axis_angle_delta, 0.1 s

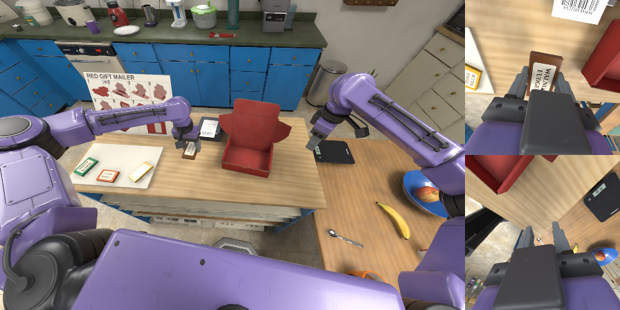R 517 -217 215, 0 0 -100, 83 -56 1, 40. L 492 260 108, 0 0 -100, 0 -100 0, 54. Base. Head 10 56. Camera 120 12 654, 55 10 -83, 17 -98 0

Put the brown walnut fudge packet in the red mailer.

right position: 0.0 0.0 0.0; rotation: -0.69 0.24 -0.68 0.1
left position: 1.2 -7.9 0.6; rotation: -0.21 -0.03 -0.98 2.3; gripper: 4.8
base: 0.0 0.0 0.0
